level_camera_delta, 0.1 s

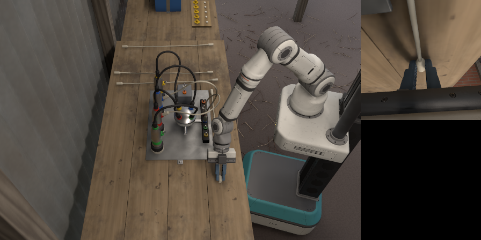R 167 1191 667, 0 82 -58, 100 0 0, 14. Base. Camera 2057, 0 77 63, 100 0 0

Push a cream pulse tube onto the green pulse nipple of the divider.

R506478502501499502486 B500500500
